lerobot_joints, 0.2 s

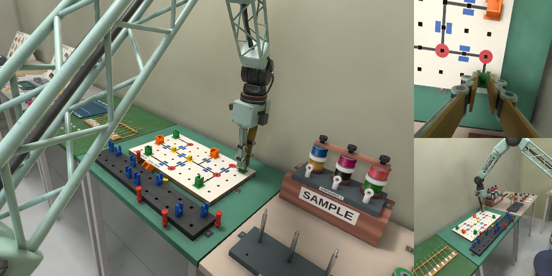R joints -13 44 94 0 42 103, 842 187 43, 0 0 -100, 100 0 0, 19. Torso joints 58. Base. Camera 103 -249 530, 69 58 -43, 67 -74 7
{"j1.pos": -13.0, "j2.pos": 44.2, "j3.pos": 93.8, "j4.pos": 0.0, "j5.pos": 41.9, "j6.pos": 103.1, "grip.pos": 11, "t1.pos": 57.5, "forward.pos": 0.0, "left.pos": 0.0, "turn_left.pos": 0.0}

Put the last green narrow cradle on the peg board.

{"j1.pos": -13.0, "j2.pos": 44.1, "j3.pos": 93.9, "j4.pos": 0.0, "j5.pos": 41.9, "j6.pos": 103.1, "grip.pos": 20, "t1.pos": 57.5, "forward.pos": 0.0, "left.pos": 0.2, "turn_left.pos": 0.0}
